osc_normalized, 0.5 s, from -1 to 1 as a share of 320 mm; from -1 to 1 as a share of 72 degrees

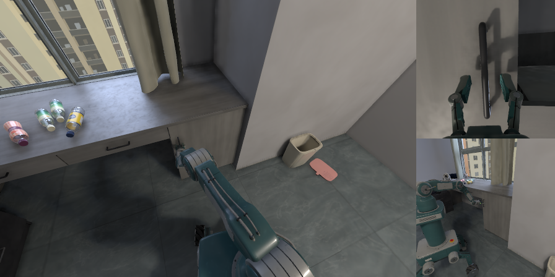R 698 348 162, 90 23 -37, -25 97 0, 39. Base. Head 0 50. Camera 20 157 1040, 64 0 -77, 0 -100 0

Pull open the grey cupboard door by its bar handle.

[0.005, 0.001, -0.004, 0.003, 0.000, -0.001, 1.00, 0.000, 0.000, 0.000, 0.000, 0.000]
